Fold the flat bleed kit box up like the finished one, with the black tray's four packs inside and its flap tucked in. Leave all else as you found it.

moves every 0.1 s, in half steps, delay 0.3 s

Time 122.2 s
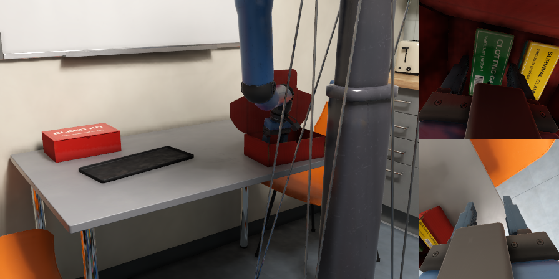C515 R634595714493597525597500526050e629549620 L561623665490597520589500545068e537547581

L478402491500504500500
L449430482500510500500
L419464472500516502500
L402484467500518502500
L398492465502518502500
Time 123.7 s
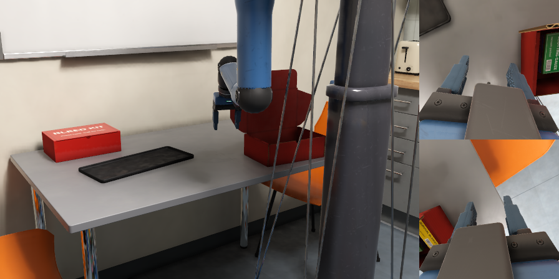C515 R634595714493597525597500526050e629549620 L516595648496597526599499516068e531549555

B498499502
B493494508
B486488515
B479482523
B473477530
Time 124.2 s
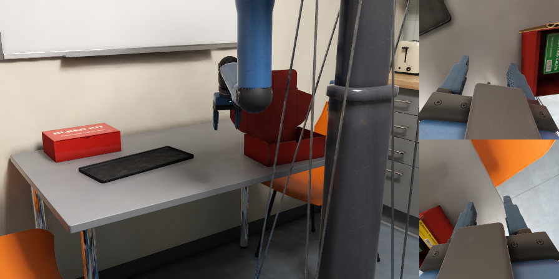C515 R633595714493597525596500527050e630549620 L516596647496597525599499517068e532549554

B468472535
B465469538
B464468540
B465468541
B466469540
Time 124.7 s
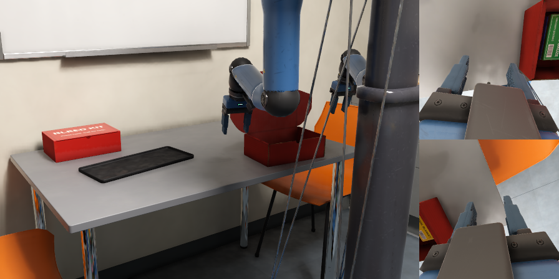C515 R635595710490597524592500538050e642549617 L526595630493597525596500529068e553549540

B469472536
B473476531
B478481525
B484487518
B491493510
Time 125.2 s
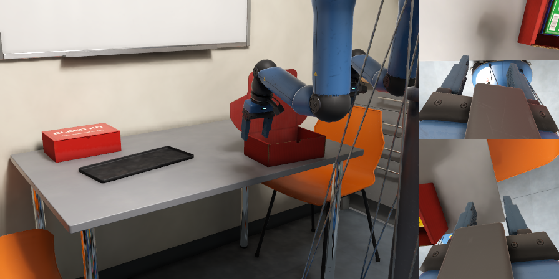C515 R637595707487596523586500551050e657549615 L541595612489597524591500542068e580549526

hold
hold
hold
hold
hold
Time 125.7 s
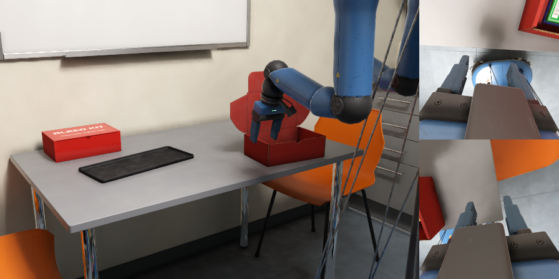C515 R637595706486597522584500554050e661549615 L544595607489597523589500545068e587549523

hold
R494492499501486506500 L495488517502516500500
R486486498504472512500 L487478532504530499500
R482484499504468516500 L484476539504536497500
R484484498504468516500 L484476539504536497500
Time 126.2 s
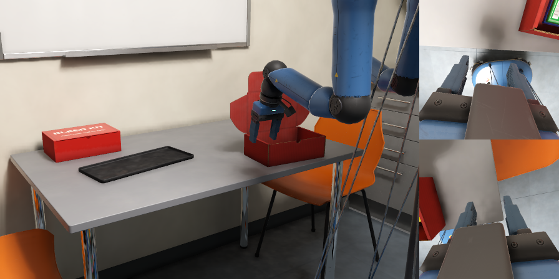C515 R637594706483596522582501557050e661549615 L544594609490596525591499541068e586549525

R485482496504468516500 L486474539504536497500
R485482496502468516500 L487474536504536499500
R485482496502466514500 L487474536504536499500
R485482496504468514500 L487476536504536497500
R483482496504468516500 L485476537504536497500
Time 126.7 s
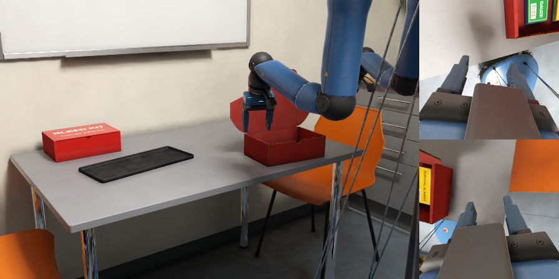C515 R632590705463592517560509580050e662548616 L539588619501595530600497507068e580549536

R485484494502468516500 L483474537504536499500
R485482494502468516500 L485474537504536499500
R485482494504468516500 L487476536504536497500
R487482494504468514500 L487474536504534497500
R487482494504468514500 L485474535504534499500
